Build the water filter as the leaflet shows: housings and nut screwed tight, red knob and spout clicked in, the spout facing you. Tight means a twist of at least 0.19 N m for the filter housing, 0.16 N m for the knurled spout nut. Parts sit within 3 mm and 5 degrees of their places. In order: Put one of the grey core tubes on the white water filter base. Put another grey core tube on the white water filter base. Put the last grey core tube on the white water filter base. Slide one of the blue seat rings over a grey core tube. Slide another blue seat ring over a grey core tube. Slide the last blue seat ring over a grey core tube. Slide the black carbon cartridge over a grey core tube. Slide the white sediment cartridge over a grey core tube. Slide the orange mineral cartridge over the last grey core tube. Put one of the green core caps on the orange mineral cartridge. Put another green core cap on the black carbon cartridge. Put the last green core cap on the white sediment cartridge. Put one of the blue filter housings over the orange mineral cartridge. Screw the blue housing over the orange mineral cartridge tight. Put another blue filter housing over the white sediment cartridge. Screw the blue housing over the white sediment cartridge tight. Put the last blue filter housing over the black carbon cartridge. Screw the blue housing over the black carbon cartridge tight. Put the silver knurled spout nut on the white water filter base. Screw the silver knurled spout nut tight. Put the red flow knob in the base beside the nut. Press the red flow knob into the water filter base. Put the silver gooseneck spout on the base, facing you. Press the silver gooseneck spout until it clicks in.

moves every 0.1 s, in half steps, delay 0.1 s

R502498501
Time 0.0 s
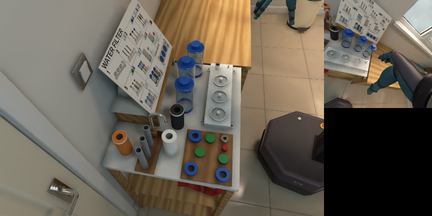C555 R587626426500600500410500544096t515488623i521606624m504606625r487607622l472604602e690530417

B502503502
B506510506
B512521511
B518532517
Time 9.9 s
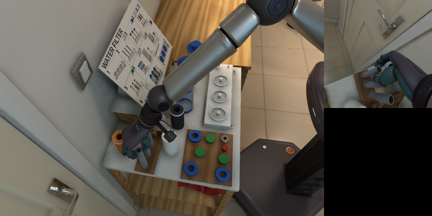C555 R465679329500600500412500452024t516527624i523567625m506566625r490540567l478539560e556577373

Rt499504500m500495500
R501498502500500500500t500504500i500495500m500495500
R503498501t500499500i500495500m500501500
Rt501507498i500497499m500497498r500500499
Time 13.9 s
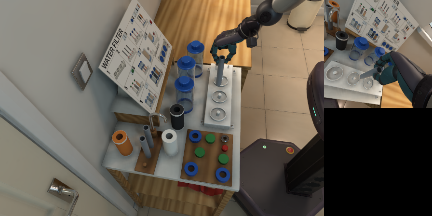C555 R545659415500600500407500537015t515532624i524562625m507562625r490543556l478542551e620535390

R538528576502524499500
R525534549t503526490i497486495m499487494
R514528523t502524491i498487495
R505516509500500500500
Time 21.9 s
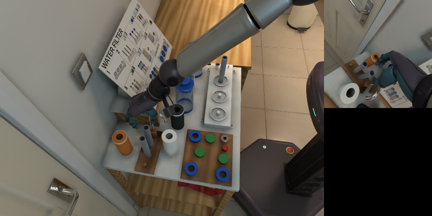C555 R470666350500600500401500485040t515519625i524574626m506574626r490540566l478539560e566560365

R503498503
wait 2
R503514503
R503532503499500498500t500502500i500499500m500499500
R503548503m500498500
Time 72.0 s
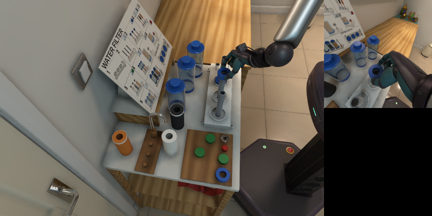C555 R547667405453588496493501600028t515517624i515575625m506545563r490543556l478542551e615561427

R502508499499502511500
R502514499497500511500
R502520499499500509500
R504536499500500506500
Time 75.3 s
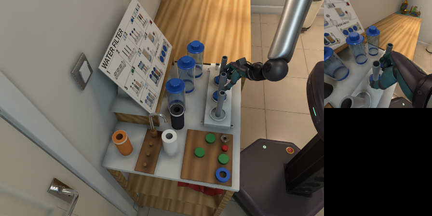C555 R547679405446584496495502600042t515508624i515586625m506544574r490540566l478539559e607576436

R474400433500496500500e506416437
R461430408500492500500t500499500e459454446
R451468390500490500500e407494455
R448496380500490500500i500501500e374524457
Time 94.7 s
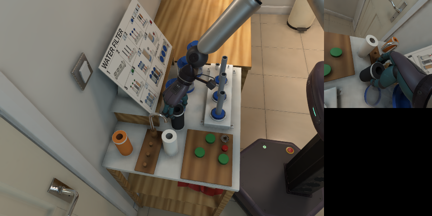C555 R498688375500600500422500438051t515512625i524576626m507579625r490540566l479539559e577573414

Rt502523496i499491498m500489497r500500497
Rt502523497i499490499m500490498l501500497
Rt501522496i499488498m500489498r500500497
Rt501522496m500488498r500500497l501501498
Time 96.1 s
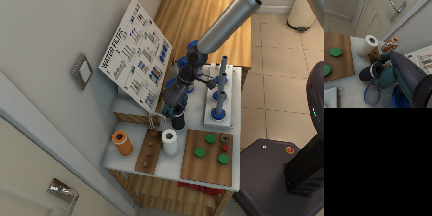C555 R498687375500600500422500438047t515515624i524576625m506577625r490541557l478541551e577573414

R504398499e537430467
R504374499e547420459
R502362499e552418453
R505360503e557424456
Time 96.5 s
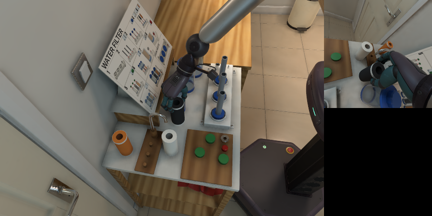C555 R498673375500600500422500438047t515515624i524576625m506577625r490543556l478541551e582563409

R510362505e560430457
R523376511499512503500e569430454
R535398518499536503500e577426441
R551428525499560504500
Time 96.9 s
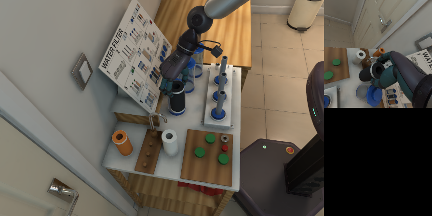C555 R499650376500600500421500439047t515515624i524576625m506577625r490543556l478541551e593550402

R558452529501576504500
R563472532502584506500
R566482535502586506500
R564488534502578506500
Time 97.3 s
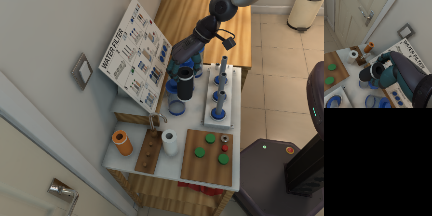C555 R508640380497600501403498474047t515515624i524576625m506577625r490543556l478541551e607537387

R554490529502564506500
R544492523501550504500
R536496520501542504500e523492442
R539496521501538504500
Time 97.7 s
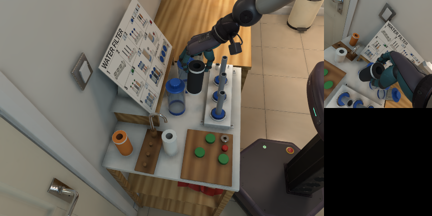C555 R517638385495600503401494515047t515515624i524576625m506577625r490543556l478541551e614532369

R556492530500536506500
R574490539500530506500
R571492537
R554494529499506504500
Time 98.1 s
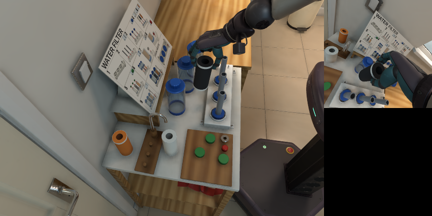C555 R526638390493600505407491535047t515515624i524576625m506577625r490543556l478541551e621531362

R534496520499498503500
R527496516501494502500
R527496516501492502500
R528496516501492502500
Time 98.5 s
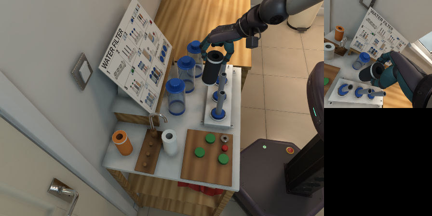C555 R533637394491599504408490537047t515515624i524576625m506577625r490543556l478541551e627530363

R528496516501492502500
R530498515501492502500
R528498516499492503500
R533498518499490503500
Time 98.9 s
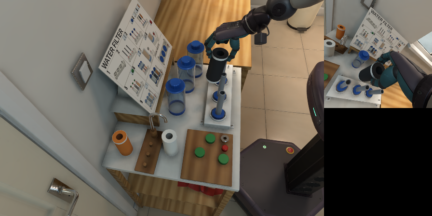C555 R538637396490599505406489533047t515515624i524576625m506577625r490543556l478541551e631530363

R542494524499486504500
R552492529500484506500e527500485
R555494532500484506500
R549506528502486506500
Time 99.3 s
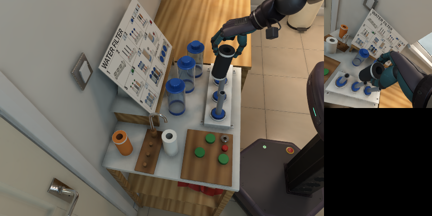C555 R544636400488599503404487527047t515515624i524576625m506577625r490543556l478541551e636530362

R539518523502488506500
R525522513
hold
R505508503
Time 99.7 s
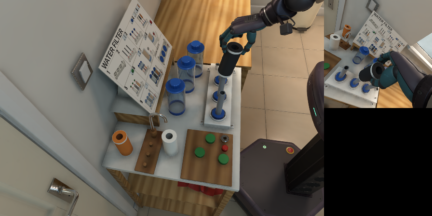C555 R551638404484599503403484520047t515515624i524576625m506577625r490543556l478541551e636530361

hold
R502500499
hold
Rt500522496m500488496
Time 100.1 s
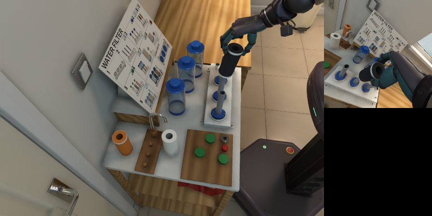C555 R551639404484599503403484520047t515515624i524576625m506577625r490543556l478541551e635530362

hold
hold
hold
hold
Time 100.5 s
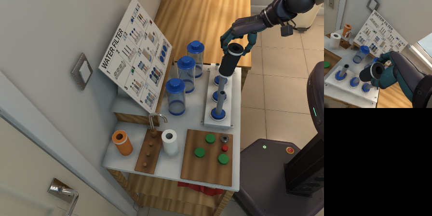C555 R551639404484599503403484519047t515515624i524576625m506577625r490543556l478541551e635530361

R501500502
hold
hold
hold
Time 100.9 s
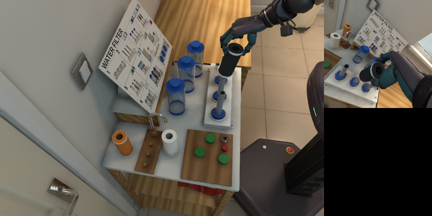C555 R551639404484599503403484519047t515515624i524576625m506577625r490543556l478541551e635530362

hold
R501502502
R501508502499500498500
R501512502
R501512502499500498500
R501510502
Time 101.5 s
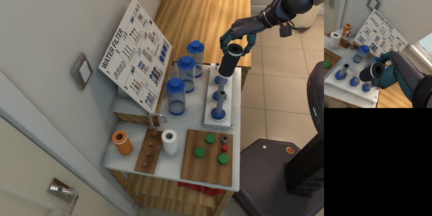C555 R551641404485599503403485519047t515515624i524576625m506577625r490543556l478541551e633530362

R498506501
R496504501
hold
R494500502
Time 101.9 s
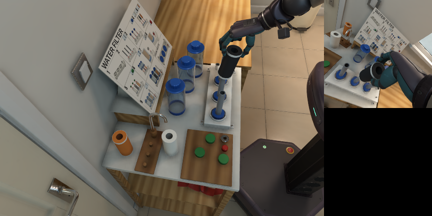C555 R551642404485599503403485519047t515515624i524576625m506577625r490543556l478541551e631530363

R494500502499498498500
R491502503498498494500
R488502502496500489500
R486502503497500486500
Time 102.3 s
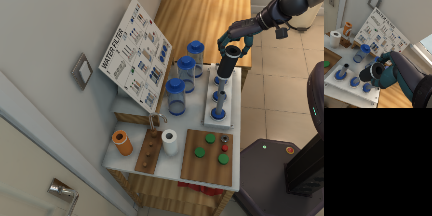C555 R550643404487599502403486519047t515515624i524576625m506577625r490543556l478541551e630530364

R486502503497500486500
R491502503499500490500
hold
R499498503
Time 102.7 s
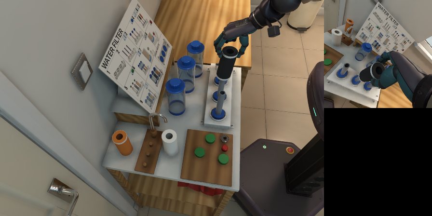C555 R547643405495600501402495519047t515515624i524576625m506577625r490543556l478541551e627530366

hold
hold
R498502501499500496500
R494506502499500492500
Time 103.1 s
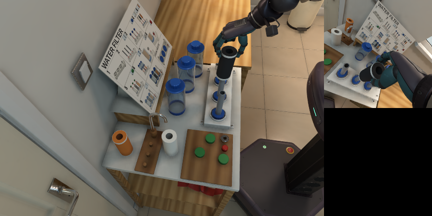C555 R547643405495600501402495519047t515515624i524576625m506577625r490543556l478541551e627530366

R494514502499500490500
R494522502499500492500t502522496i498488498
R499540503
R501558502
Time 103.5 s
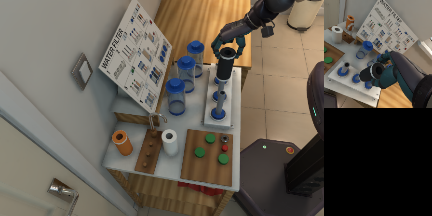C555 R546645405500600500402500519047t515515624i524576625m506577625r490543556l478541551e623531367

R502574499
R502584499
R502590499498500501500
R504596501
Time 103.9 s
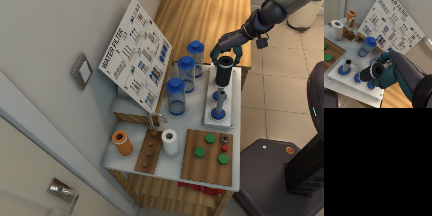C555 R546657405501600500402501519047t515515624i523576625m506577625r490543556l478541551e614533374

R503588501500500500500
R503574501t501521496i499489498m500489497
R501550502t500510499i499495499m500495499
R503526501503502501500t500499500i500501500m500501500
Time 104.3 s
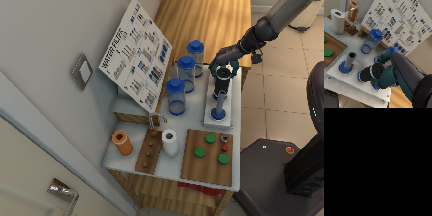C555 R546673405501600499402502519047t515514624i523576625m506577625r490543556l478541551e597539381

Rt500498500i500503500m500502500
R504500501500502500500t500496500i500505500m500505500
Rt500492500i500511500m500510500r500498502l500499501
Ri500509500r500499504l500499503
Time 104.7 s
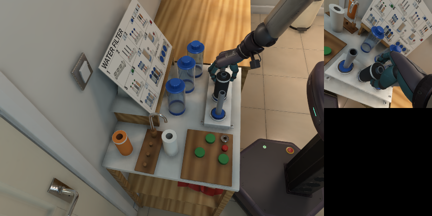C555 R546676405501600500402501520053t515511624i523579625m506579625r490543556l478541551e593541380

Rt500496500r500498507l501497504
Ri500501500l501499506
Rt500501500r500500504l501500504
Rr500500502l501500503
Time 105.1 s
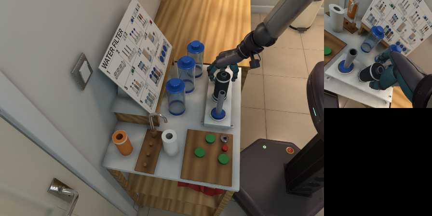C555 R546676405501600499402501520067t515505624i523587625m506588625r490541562l479539555e593541381

R504498499r500500502l500500502
hold
Rr500500502
Rr500499501l500500501
hold
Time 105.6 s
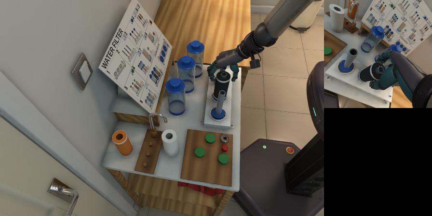C555 R546676405501600499402501520067t515506624i523587625m506588625r490541566l478539559e593541381

hold
R502476499
R498452494
R485424482
R472416465500496500500
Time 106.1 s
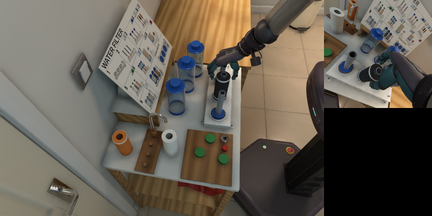C555 R546671405501600499402501520067t515506624i523587625m506588625r490540566l478539560e597539380

R451432449500476500500e566478497
R436460435501454502500i500501500e524496515
R424492422501442502500e478512524
R416510412500442500500t500499500e446522522
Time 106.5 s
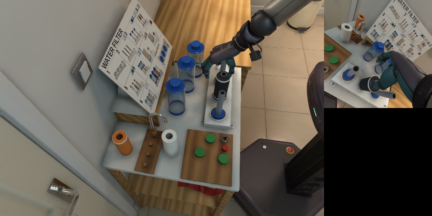C555 R537661396501600500400501504067t515506624i523588625m506588625r490540566l478539560e608535378

R414518406500444500500e431528514
R413520404498446501500m500501500
R414520406499448503500
R414520406499448503500i500501500
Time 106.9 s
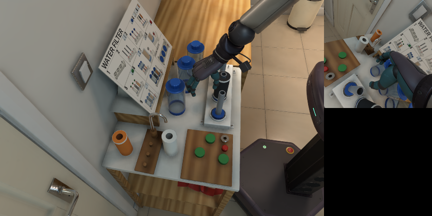C555 R522664380501600500404501471068t515505624i523588625m506588625r490540566l478539560e598539381

R412520407499448503500
R414520406500448500500
R412520407500448500500
R415518408501448502500t500499500m500501500
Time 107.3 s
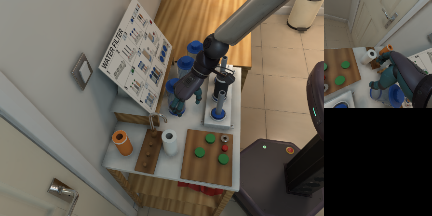C555 R507668364501600500417501444069t515505624i524589625m506588625r490540566l478539560e584546379

R421518415499448503500
R432518428499452503500e432560472
R451526449498468501500
R470530468
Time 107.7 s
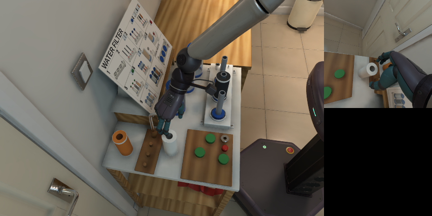C555 R493671349501600500438501422070t515505624i524589625m506589625r490540566l478539560e571556374

R489524485
R498512494
hold
R503500501
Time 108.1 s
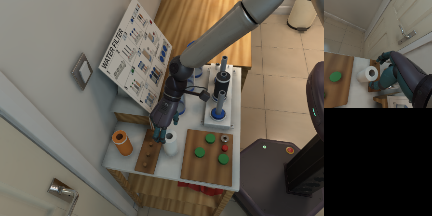C555 R491675346501600500441500419070t515505624i524589625m506589625r490540566l478539560e566561372

hold
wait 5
R501514502501498502500
R501530502t500501500i500499500m500499500
R501548504t500505500i500497500m500497500l501500499
